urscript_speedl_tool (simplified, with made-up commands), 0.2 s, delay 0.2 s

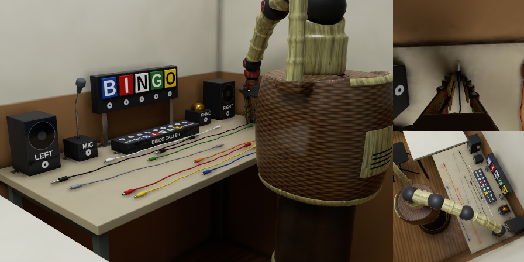R 277 507 2042, 5 100 7, 75 1 -66, 22. Base. Camera 1308, 0 27 96, 100 0 0

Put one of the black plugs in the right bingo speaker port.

speedl(in_tool([-0.001, 0.000, 0.002, 0.00, 0.00, 0.00]), a=5)
rq_move(255)
set_base([0.000, 0.000, 0.00])
